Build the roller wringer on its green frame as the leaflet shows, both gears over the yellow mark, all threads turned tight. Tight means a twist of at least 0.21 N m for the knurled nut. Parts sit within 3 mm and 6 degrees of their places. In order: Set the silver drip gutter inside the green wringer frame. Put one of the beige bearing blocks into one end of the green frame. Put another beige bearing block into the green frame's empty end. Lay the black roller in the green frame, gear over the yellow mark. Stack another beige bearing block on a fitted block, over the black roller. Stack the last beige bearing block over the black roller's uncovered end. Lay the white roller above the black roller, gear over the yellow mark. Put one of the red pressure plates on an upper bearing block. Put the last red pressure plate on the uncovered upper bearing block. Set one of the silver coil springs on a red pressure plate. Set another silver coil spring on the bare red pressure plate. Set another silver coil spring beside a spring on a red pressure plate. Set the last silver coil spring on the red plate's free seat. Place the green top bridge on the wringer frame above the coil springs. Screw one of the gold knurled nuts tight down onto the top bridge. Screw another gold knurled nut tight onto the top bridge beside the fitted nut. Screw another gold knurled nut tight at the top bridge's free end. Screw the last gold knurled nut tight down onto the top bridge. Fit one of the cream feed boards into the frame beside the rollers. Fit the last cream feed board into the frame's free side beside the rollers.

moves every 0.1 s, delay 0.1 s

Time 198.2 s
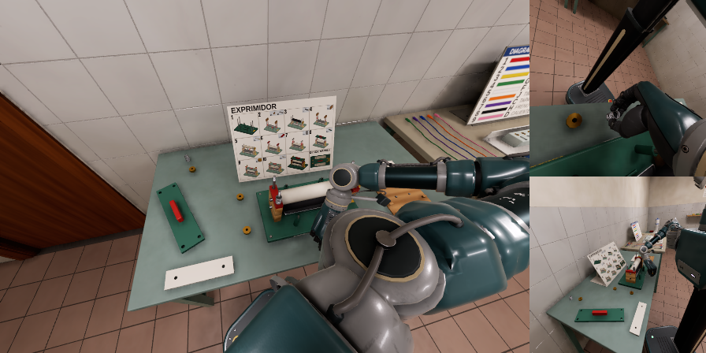C552 R548638298500600501461500408010t515530624i524557626m506554625r490540559l479540554e611549281 E457552

R520460529500509500500e505498476
R521455533500510500500t501511497i499494498m500495498r499501499l500501498e503500482
R522453535500510500500t501512497
R522453535500510500500t501513496m500494497r500501499
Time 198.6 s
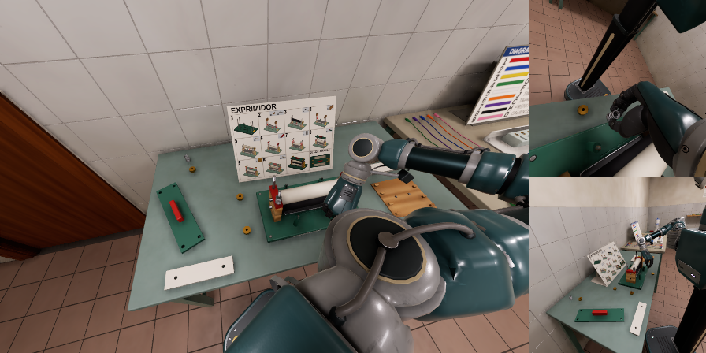C552 R556621311499600501448500414010t515530624i524557626m506554625r490541557l478541552e612548273 E457552

R522454534500511499500r500502499
R524456530500510499500l500501500
R525460526500508499500
R521468522500508499500
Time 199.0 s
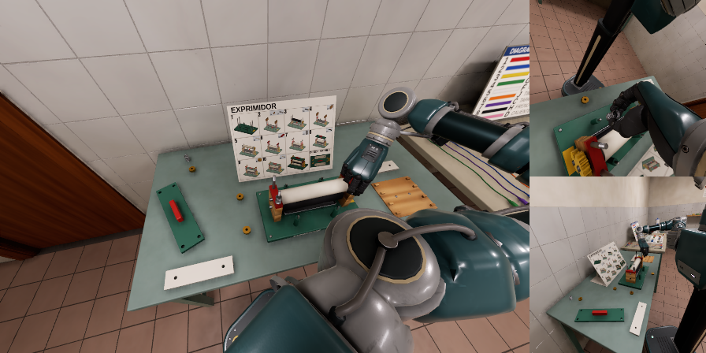C552 R567601325499600501436500423010t515531624i524557626m507555625r490543556l478542551e612546273 E457552

R515479520500509500500e497488509
R508493515500507500500e497488509
R502504510500505499500
R499506505
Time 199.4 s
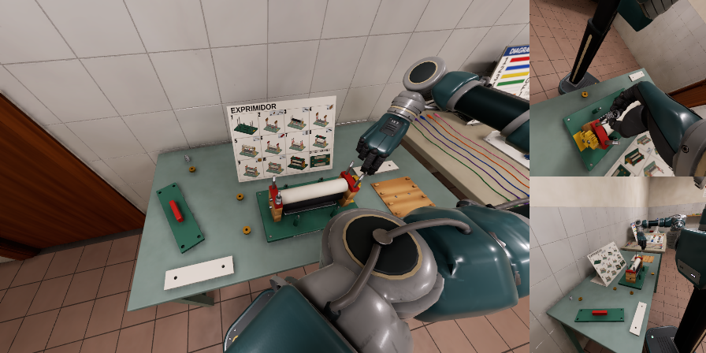C552 R573595332499600500428500430010t515531624i524557626m507555625r490543556l478542551e611543276 E457552

hold
hold
hold
R498505500
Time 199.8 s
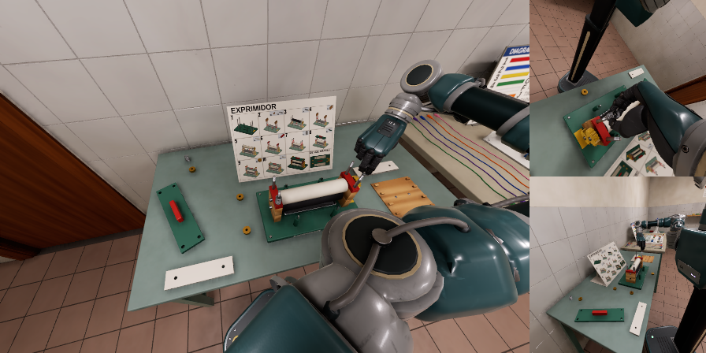C552 R573596333500600501427501431010t515531624i524557626m507555625r490543556l478542551e611543276 E457552

R498510500
R498512500
R499513499
R499513499
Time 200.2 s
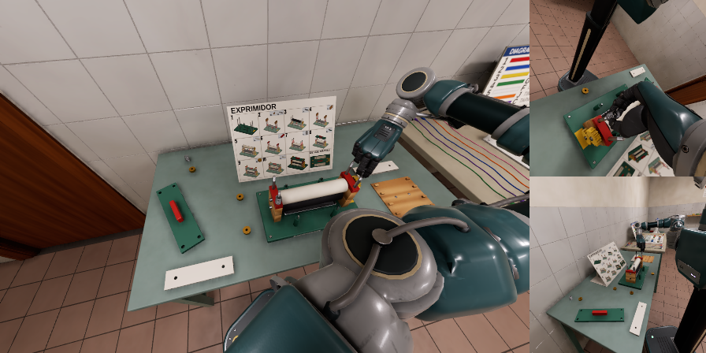C552 R573601333500600501427501431010t515531624i524557626m507555625r490543556l478542551e611544277 E457552

R499514499
R499516500
R499519500
R499518500
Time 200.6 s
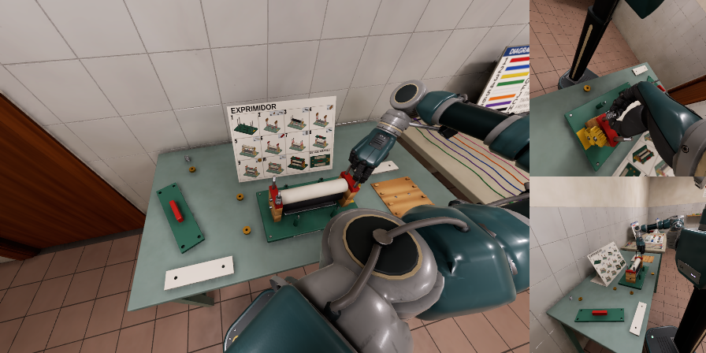C552 R573608334500600501427500431010t515531624i524557626m507555625r490543556l478542551e611544278 E457552

R499514500
R499510499
R499508499
R498504500500500500500
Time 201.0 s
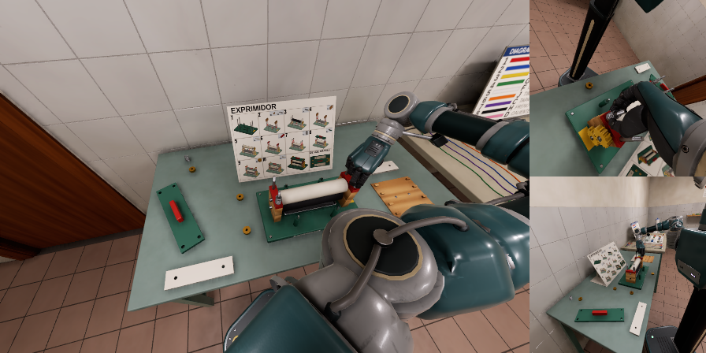C552 R573614333500600501427500431010t515531624i524557626m507555625r490543556l478542551e611545279 E457552

R498501500
hold
hold
Rt500506499i499497499m499497499
R499499499t500501500i500499500m500499500
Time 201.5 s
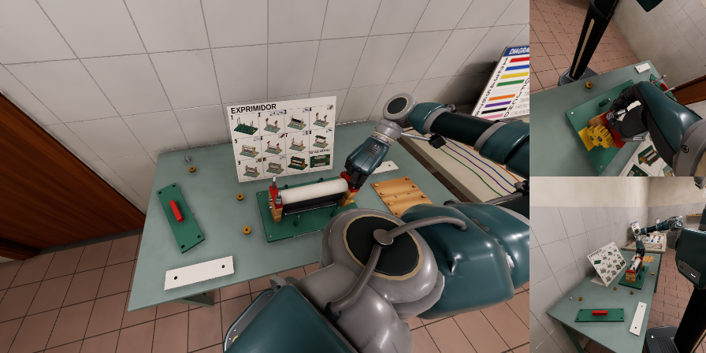C552 R573614334500600500427500431010t515531624i524557626m507554625r490543556l478542551e611545279 E457552

Rt500499500i500501500m500501500
R499497500t500499500i500502500m501502500
R499492500t500498500i500503500m500503500
R499484500t500498500i500503500m500503500
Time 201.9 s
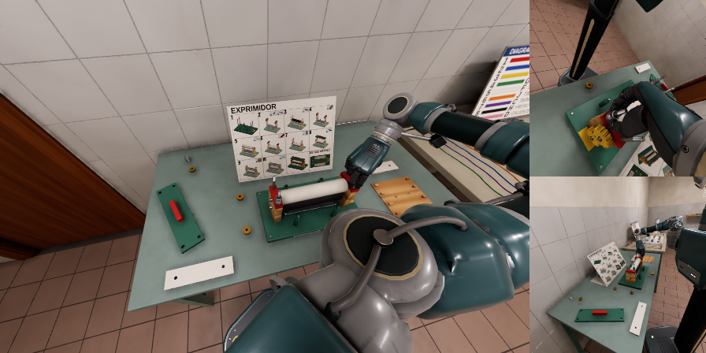C552 R573613334500600500427500431014t515528624i524559626m507556625r490543556l478542551e611545279 E457552

R500471500500501500500t500492500i500511500m500513500r500499504l501498502
R501460503500504500500t500488500i500514500m500517500l500499503
R506458515500514500500t500492500m500514500r500498507l501498505
R511465527499524500500t500497500l500499503
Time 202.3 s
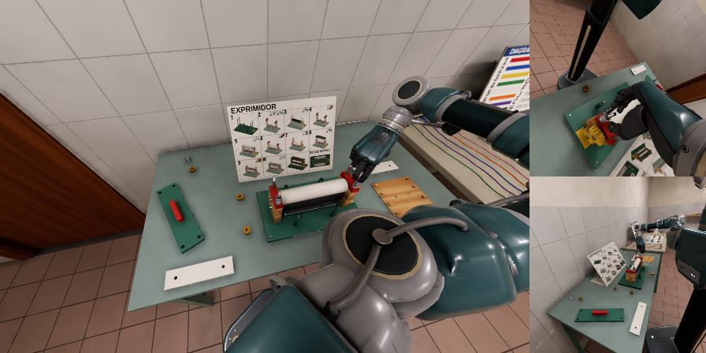C552 R573599335500600501424500435035t515520625i524571626m507570625r490542559l478541553e611543277 E457552

R513480537499530500500t500501500r500500503l501498504
R510495542500531500500r500500502
R508504544501532500500r500500502l501499503
R507509545501532499500
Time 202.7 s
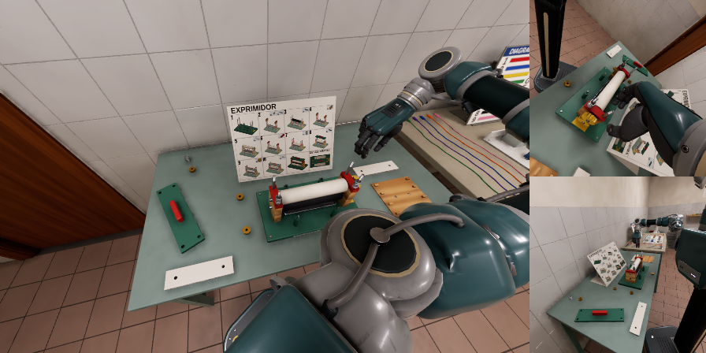C552 R578592351499600500404499474040t515519624i524574626m507574625r490541564l479539558e609543282 E457552

R507510545500532499500r500500502
R507511545500532499500r500499501
R507511546501532499500
R507511545501532499500
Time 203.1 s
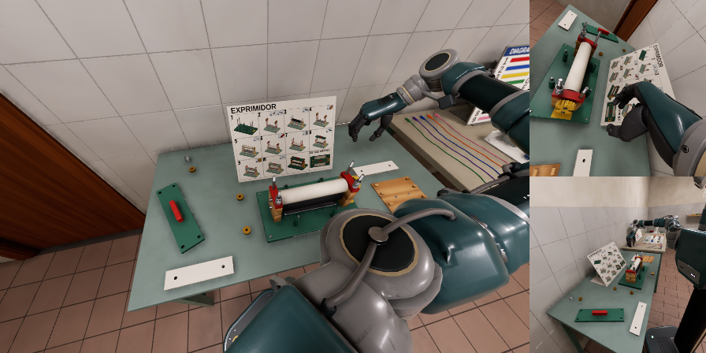C552 R582597371500600499402500521040t515519624i524574626m507574625r490540566l479538559e607544290 E457552

R505514545501532499500
R504518544501532499500
R502523544501532499500
R499528543502532499500
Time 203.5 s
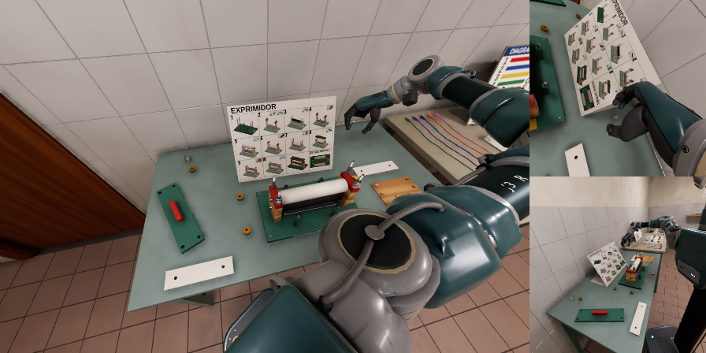C552 R584604393499600499427500568040t515519624i524574626m507574625r490540566l479538559e604545298 E457552

R495536541501532499500
R492543539501531499500
R489545535501529499500
R489542530501525499500
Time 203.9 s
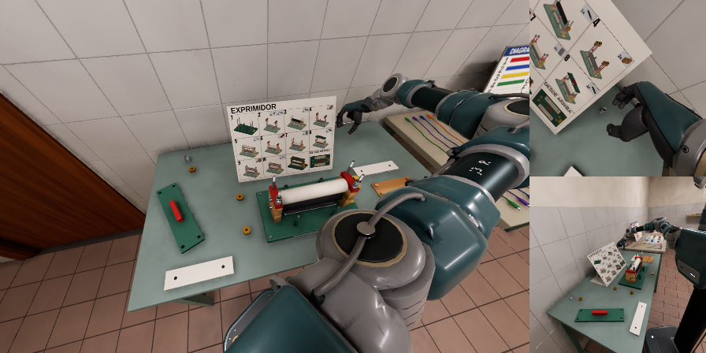C552 R582622410499600499464500593040t515519624i524574626m507574625r490540566l479538559e597548310 E457552

R491536522501519499500
R493529515501513499500
R496521507501507499500
R498513501501503499500
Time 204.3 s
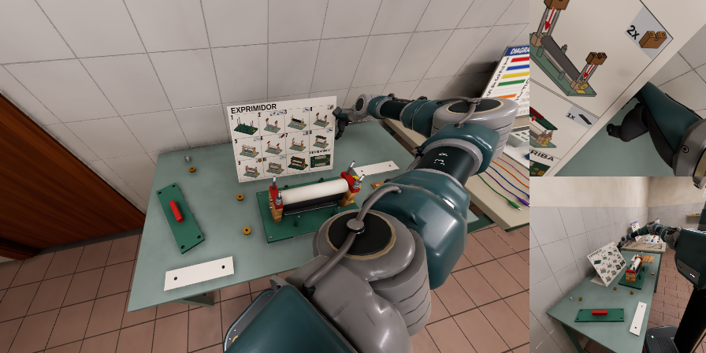C552 R579634417499600500484500599040t515519624i524574626m507574625r490540566l479538559e591554318 E457552

R500505499
R499501498
hold
hold
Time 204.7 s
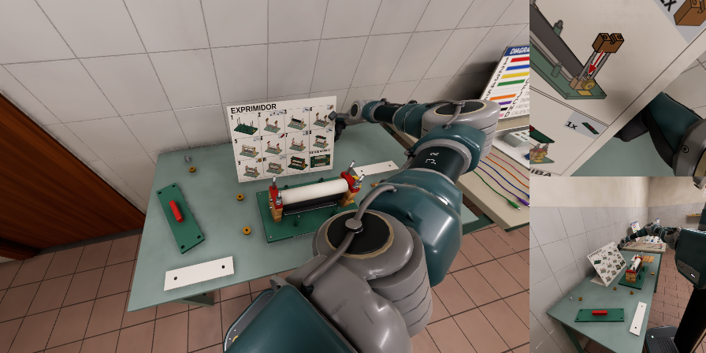C552 R579636418500600500485500599040t515519624i524574626m507574625r490540566l479538559e590555318 E457552

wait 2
R499498497
hold
R500498497
hold
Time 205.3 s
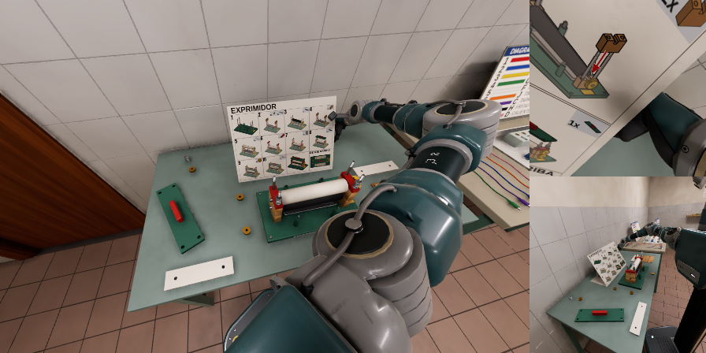C552 R579636418500600500485500599040t515519624i524574626m507574625r490540566l479538559e591554318 E457552

hold
hold
R499499498500495500500
R499499498500488500500
R499499498500482500500
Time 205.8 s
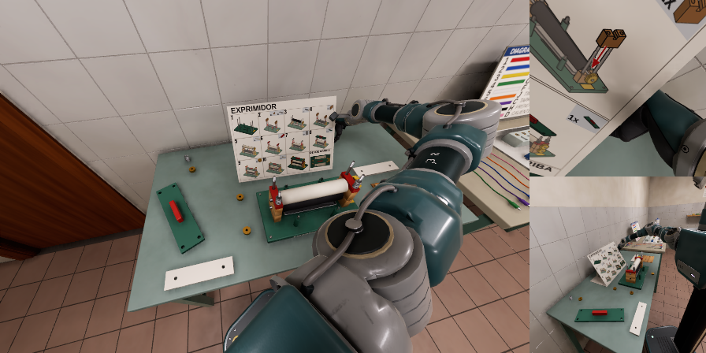C552 R579637417500600500474500596040t515519624i524574626m507574625r490540566l479538559e590555318 E457552

R498499498500478500500
R498498498500478500500
R499498498501480500500
R499498498501484500500
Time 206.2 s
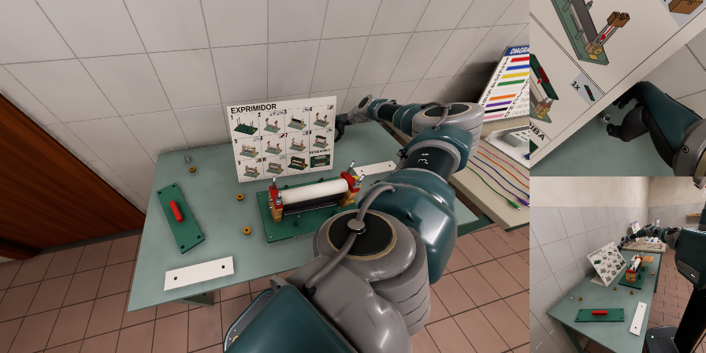C552 R579636417500600500449500586040t515519624i524574626m507574625r490540566l479538559e587558321 E457552

R499499498500489500500
R499499498500493500500
R499499498500496500500
hold
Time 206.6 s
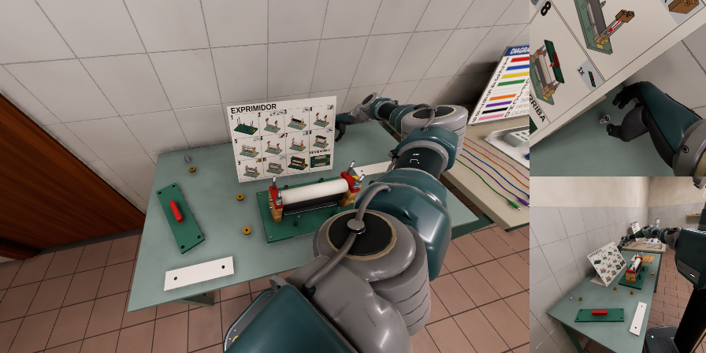C552 R579636417500600500438499579040t515519624i524574626m507574625r490540566l479538559e585560323 E457552

hold
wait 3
R501498498
hold
hold
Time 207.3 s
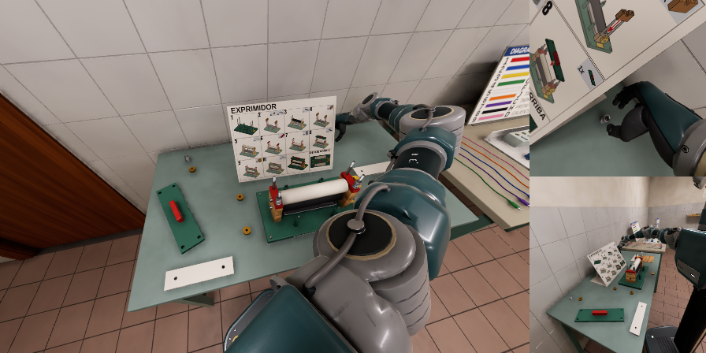C552 R579636418500600500438500579040t515519624i524574626m507574625r490540566l479538559e585560323 E457552

hold
R499509497t500505500i500494500m500495500
R499518497
R498520497t500505500i500493500m500495500
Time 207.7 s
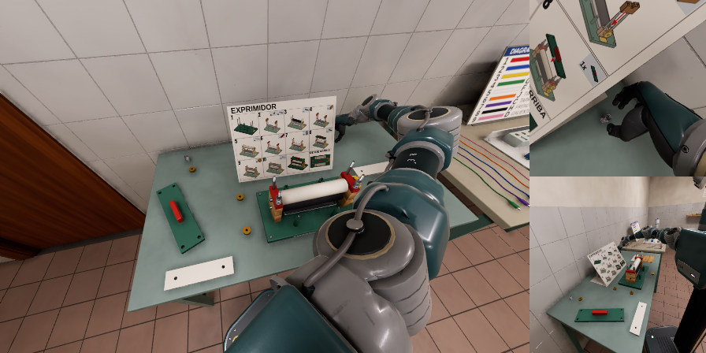C552 R579641417500600500438500579032t515523624i524570626m507571625r490540566l479538559e584562325 E457552

R499516498t500505500i500493500m500495500
R500512498t500504500i500493500m500495500
R499508498t500504500i500493500m500495500
R499503497t500505500i499493500m500495500
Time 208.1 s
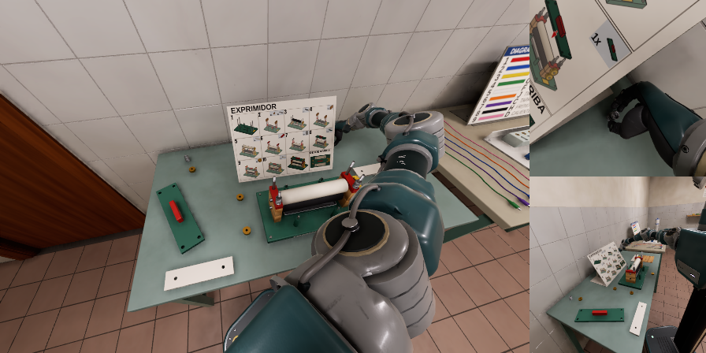C552 R579647417500600500438500579021t515527625i524562626m507565625r490540566l479538559e581566326 E457552

Rt500505500i500493500m500495500
Rt500505500i500493500m500495500
Rt500505500i500493499m500494500
Rt500502500i499497499m499499500
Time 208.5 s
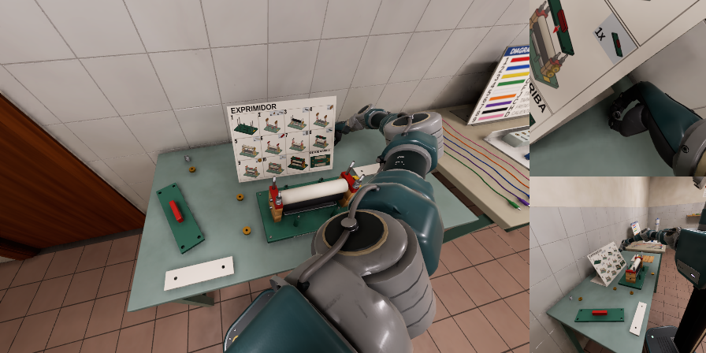C552 R579647417500600500438500579012t515531625i525555626m507560626r490540566l479538559e581566326 E457552

Rt501507498i499496498m499498498l500501500
Rt501513496i498495498m499496497r500500497l500501498
R499497498t502516495i498493497m500494497l501500497
R499490498t502514495r500500497l501500497
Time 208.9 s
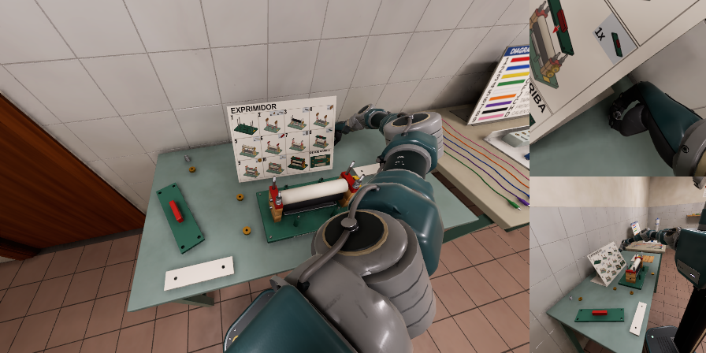C552 R579647417500600500438500579010t515532625i524555626m506560625r490540564l479539557e581565326 E457552

R499484498i498491497m500493498r500500497l501500498
R500485498r500500497l500500498
R499490497r500500497l500500498
R499495498
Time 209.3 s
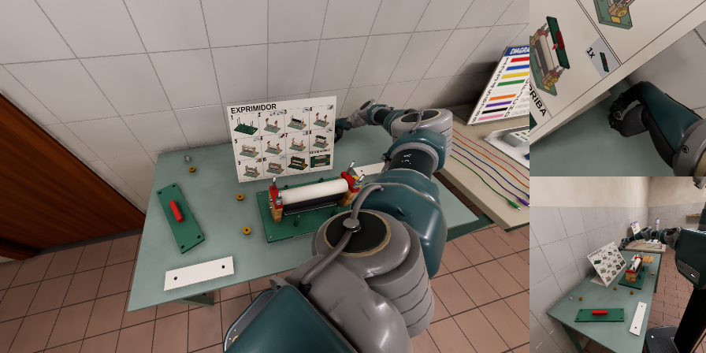C552 R579642417500600500438500579010t515532624i524555626m506559626r490540560l479539554e583562325 E457552

Rr500501497l500501498
hold
hold
R505490489500494500500i498492497r499501498l500501498
R510481478500488500500
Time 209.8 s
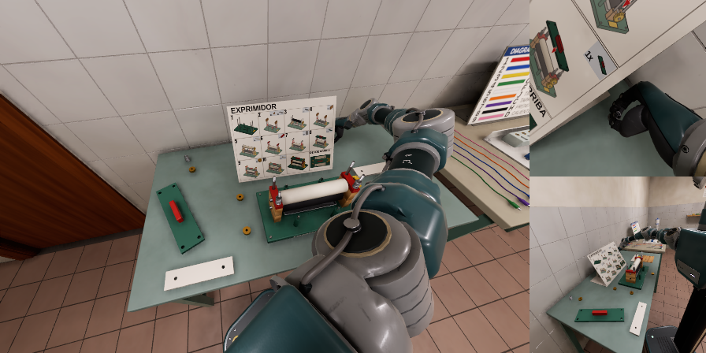C553 R580641416500600500436500577010t515532624i524555626m506559626r490541558l479540552e584561324 E457552

R514472466500483500500
R514468457500479500500r500502499l500501499
R510465451500476500500
R504466447500476500500e522474469
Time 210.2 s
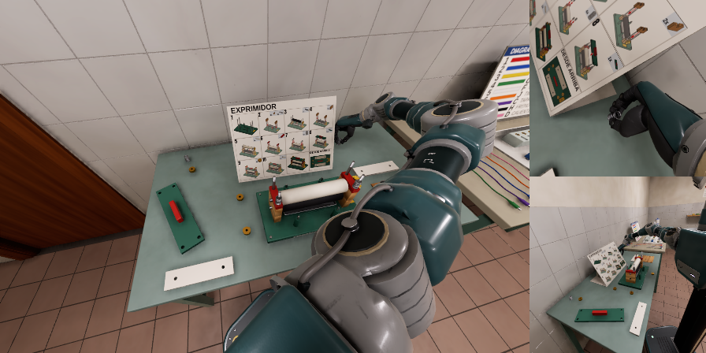C552 R585630402500600501419500558010t515532624i524555626m506559626r490542556l478541551e594549313 E457552

R498468445499476500500e522482465
R495470445499476501500e522494462
R493471445499477501500e520498463
R490471446499477500500
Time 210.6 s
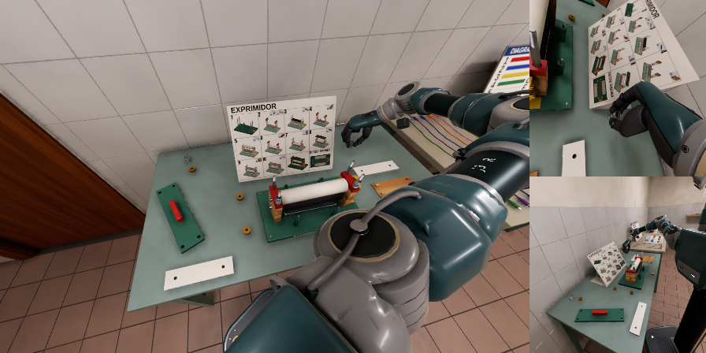C552 R585616380500600501404500526010t515532624i524555626m506559626r490543556l478542550e604542296 E457552

R486469448499478500500
R481467451499479500500
R478469458499482500500
R477472464499485500500
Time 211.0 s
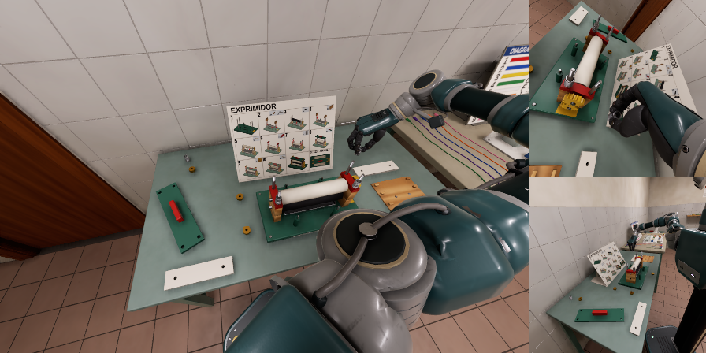C552 R578602358500600502400501495010t515532624i524555626m506559626r490543556l478542550e608536282 E457552

R479477472499488500500
R483484478499490500500
R489495487499494501500
R494503494499497501500
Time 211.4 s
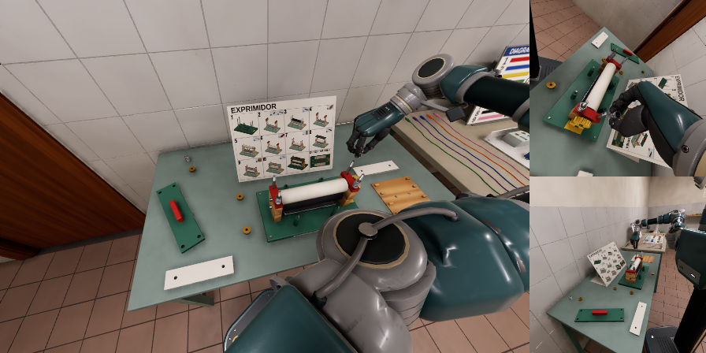C552 R571594347501600501402501478010t515532624i524555626m506559626r490543556l478542550e609534277 E457552

R497504498
R498502499
Rt501513496m499493496
hold
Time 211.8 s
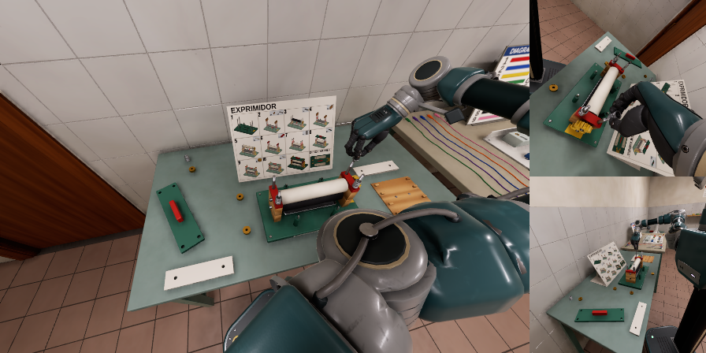C552 R570595346500600500403500477010t515532624i524555626m506559626r490543556l478542550e609534277 E457552

hold
hold
R499500501
Rt501510498i499494498m501495498
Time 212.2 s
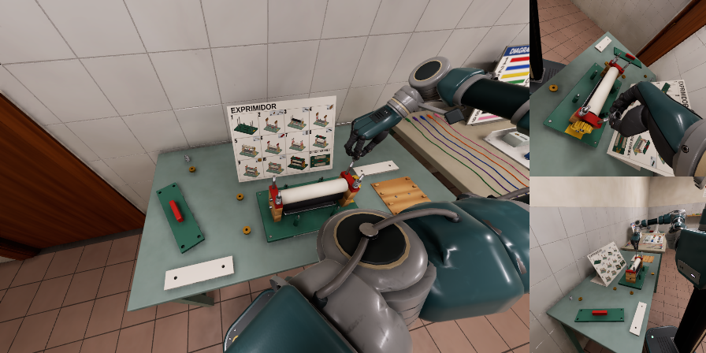C552 R570595346500600500403500477009t514532624i524554626m505559625r490543556l478542550e609534277 E457552

R499500501
R499500500
Ri499495498
hold
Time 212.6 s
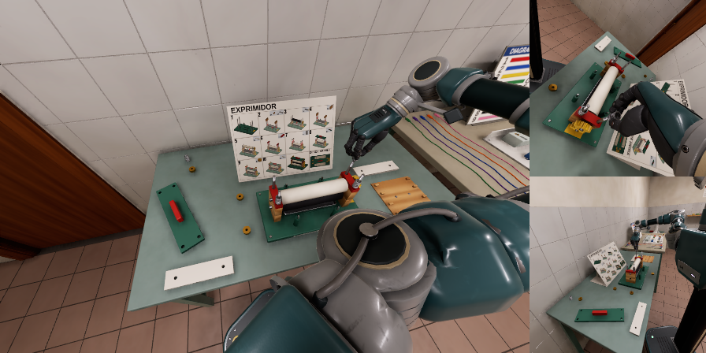C552 R570596347500600500403500477010t514531625i524554626m507559625r490543556l478542550e609535277 E457552

R499502499
R498507498
R498511498
R499513499
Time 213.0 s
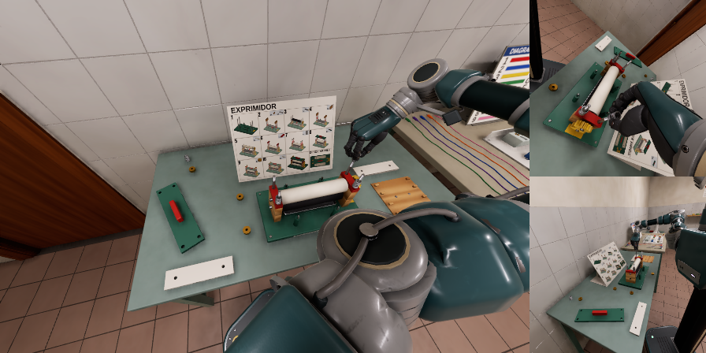C552 R570598346500600500403500477010t514531625i525554626m507559625r490543556l478542550e609535278 E457552

R499513500
R499513500t502511497e499501506
R499515499
R499517499
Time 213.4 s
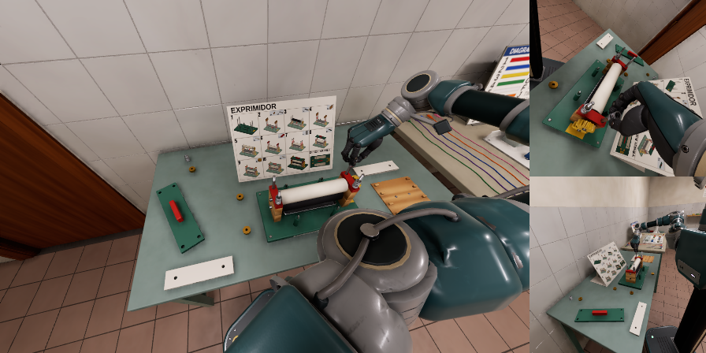C552 R570604346500600500403500477010t514531625i525554626m507559625r490543556l478542550e609536279 E457552

R499518500500500499500
R499517500
R499514499
R499510499
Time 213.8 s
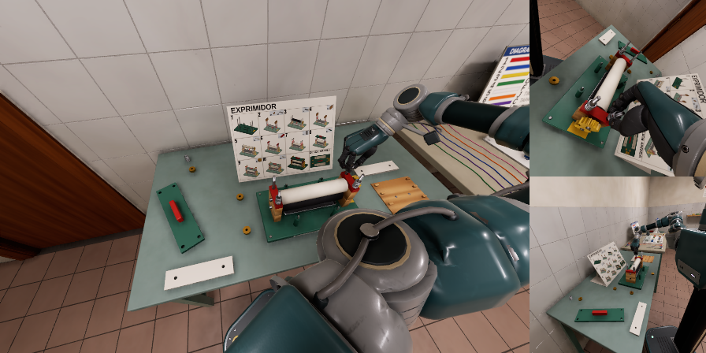C552 R570612346500600500403500477010t515531625i525554626m507559625r490543556l478542550e609537281 E457552

R499506499
R499503499
hold
Rt503513496i498495498m499495498
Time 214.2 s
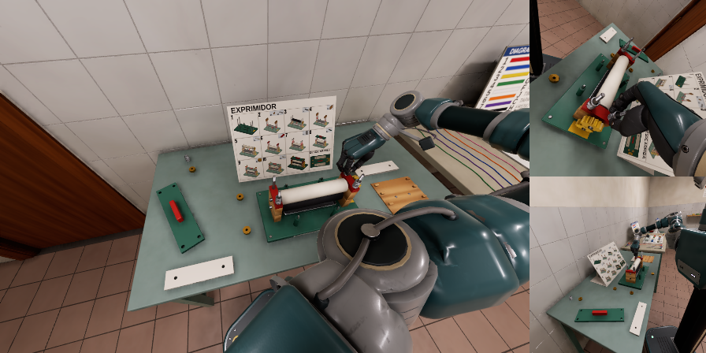C552 R570614346500600500403500477010t515532625i524554626m507559625r490543556l478542550e609538281 E457552

Rt503514496i498494498m499494498
Rt502508498i499497499m500497499
R499499499t500501500i500499500m501500500
Rt500499500i500501500m501501500
R499498499t500498500i500501500m500501500
R499494499t500498500i500502500m500502500
R499487500t500497500i500503500m500503500
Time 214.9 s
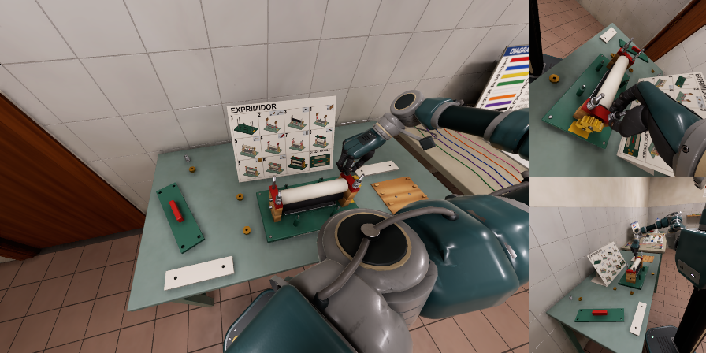C552 R570613346500600500403501477014t515529625i525556626m507561625r490543556l478542550e609538281 E457552

R496477500t500493500i500512500m500508500r500499502l500499501
R491465502t500489500i499514500m499512500r500498506l501498505
R478468507500501500500t501492500i499515500r500499505l500498504
R458487515500502500500r500499503l501499506
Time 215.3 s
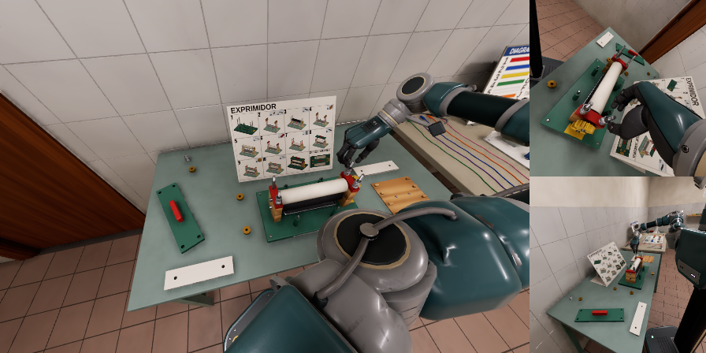C552 R566601348501600501403501477036t515520625i524569626m506572625r490541560l478540554e608536280 E457552

R443504521500503500500r500500502
R438510524m500501500r500500502l501500504
R437510523500503501500t500501500r500500502l500500502
R437508521500504501500r500500502
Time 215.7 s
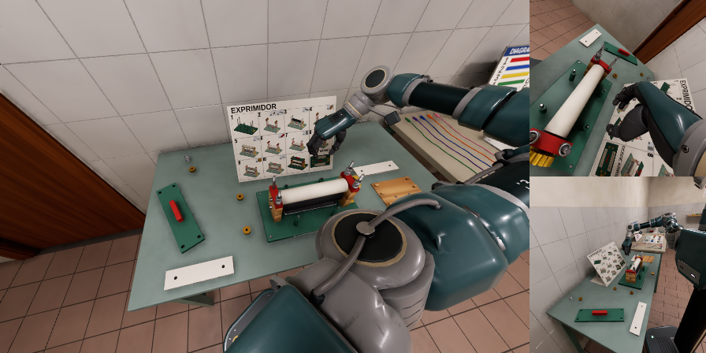C552 R541603357500600500402500481040t515519625i524574626m506574625r490541563l479539559e604540296 E457552

R437506519501504500500r500500502l500500501
R437504518501505500500r500500502
R436501518501507501500
R436498517501508501500r500499501
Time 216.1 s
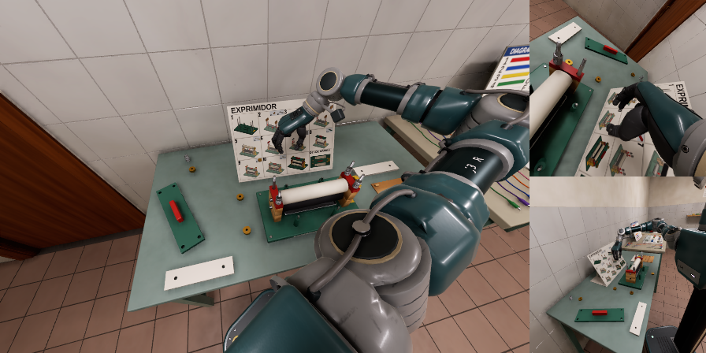C552 R513605365500600500401500489039t515520625i524574626m506574625r490541565l478539559e594549314 E457552

R437495515501509500500r500499501
R437492513501511500500
R436489511501512500500
R437488511501512500500
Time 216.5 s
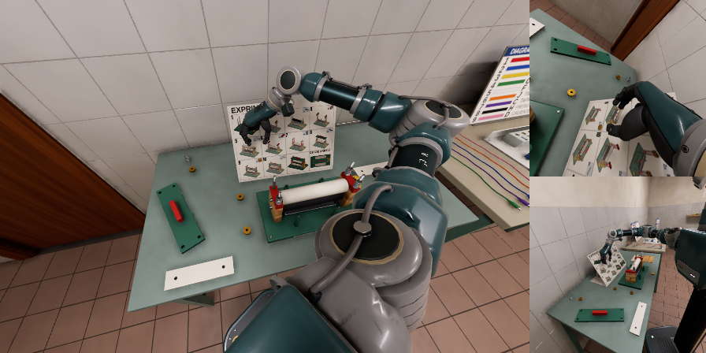C552 R482602372500600500400500506039t515520625i524574626m506574625r490540566l479539559e578561329 E457552

R437488511501512500500
R437488511501512500500
R437487510501512500500e445505522
R437487510501513500500
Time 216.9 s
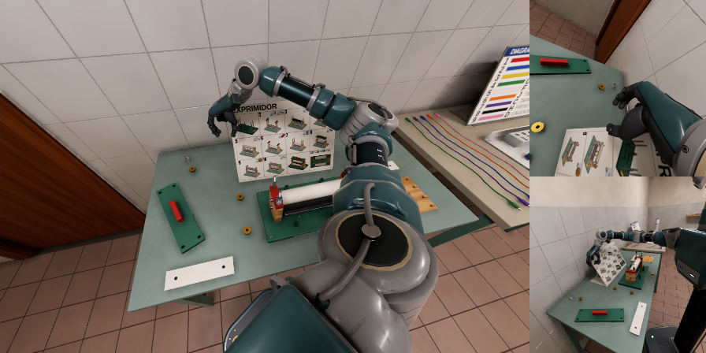C552 R459597377500600500402500522039t515520625i524574626m506574625r490540566l479539559e555567340 E457552

R437487511501513500500
R437489511501512500500
R438488511501512500500
R438488511501512500500
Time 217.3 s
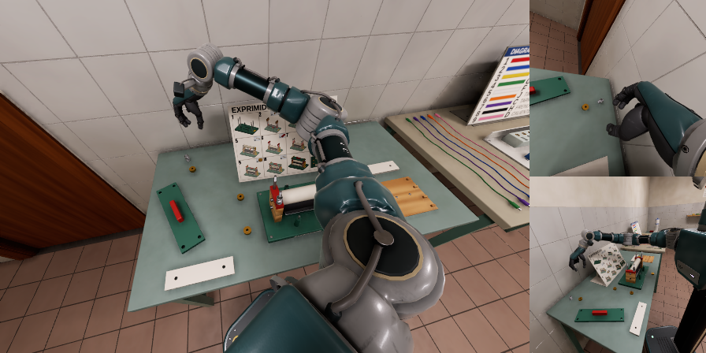C552 R431592382500600500408500539039t515520625i524574626m506574625r490540566l479539559e528565344 E457552

R438490511501513500500
R438496512501515500500
R446511513501516500500
R463533514501516500500e452500482
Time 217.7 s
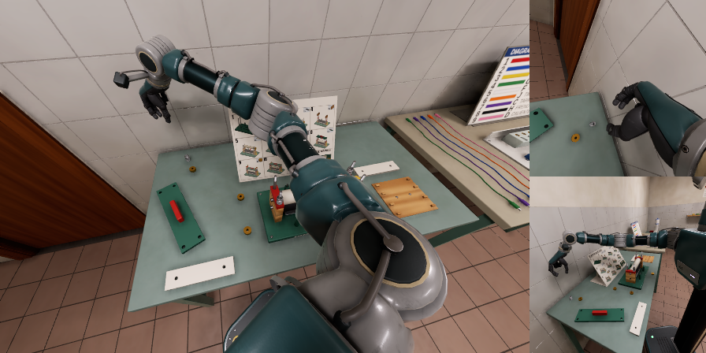C552 R405591387500600499418501558039t515520625i524574626m506574625r490540566l479539559e499561339 E457552

R485551513502516500500
R506560511502513500500
R519561508501510500500
R522557505501509501500
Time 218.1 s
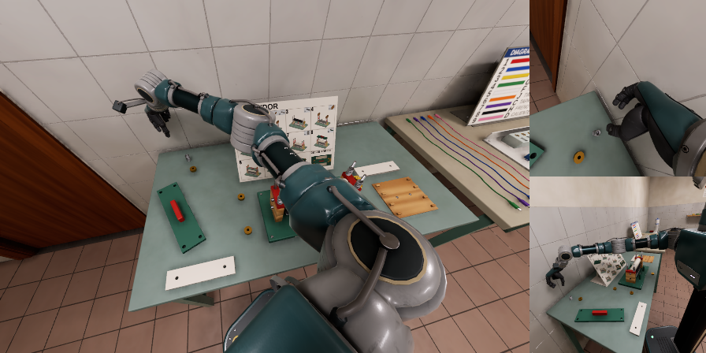C552 R404615392500600500431500572039t515520625i524574626m506574625r490540566l479539559e496570337 E457552

R518549502501507501500
R513540501500505500500
R508529501500503499500
R504519500
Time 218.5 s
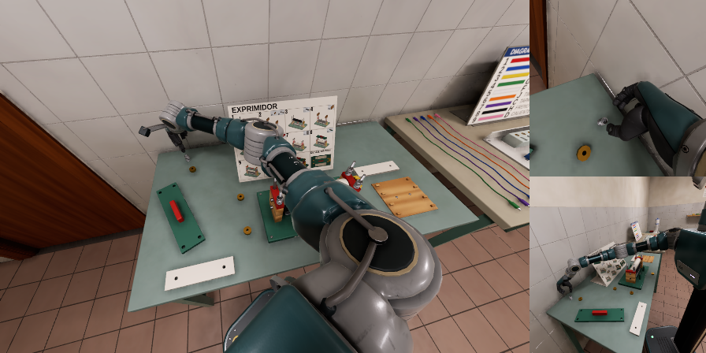C552 R409633393500600500437500578039t515520625i524574626m506574625r490540566l479539559e499579336 E457552

R502510499500501500500
R501503498
hold
hold
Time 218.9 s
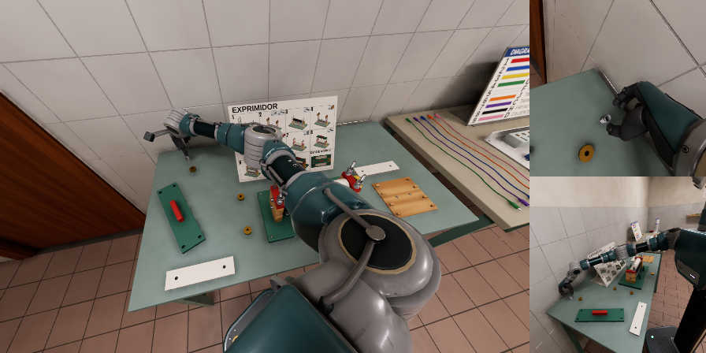C552 R410636393500600500438500578039t515520625i524574626m506574625r490540566l479539559e500580336 E457552

hold
hold
hold
R501498497
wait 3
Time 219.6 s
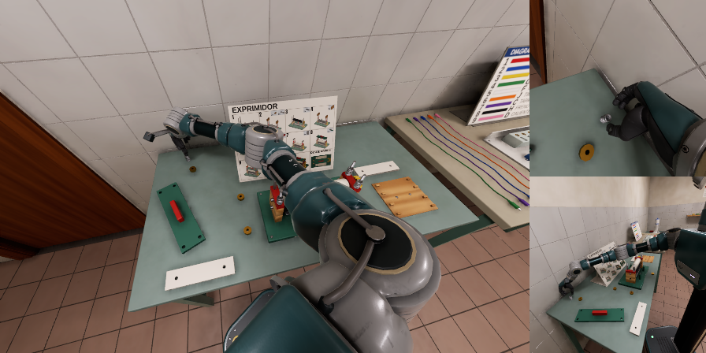C552 R410636393500600500438500578039t515520625i524574626m506574625r490540566l479539559e500580336 E457552

R501509499t500503500i500496500m500497500e496501498
R501518499501500500500t500506500i500493500m500495500e494504497
R501520499t500506500i500493500m500495500
R500516499t500506500i500493500m500495500
